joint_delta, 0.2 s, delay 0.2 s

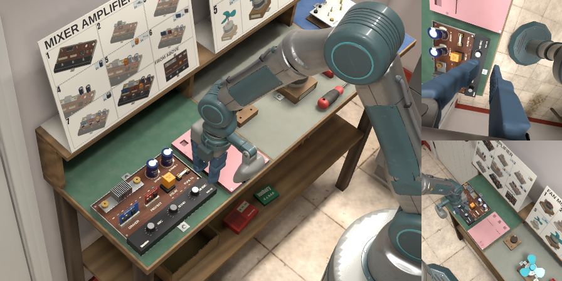R joints -10 28 119 0 33 -77, 488 77 137, -1 0 -100, -100 6 1, 25. Torso joints 249. Base. Camera -42 876 1429, 36 -52 -77, -76 -64 8

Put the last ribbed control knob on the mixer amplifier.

done
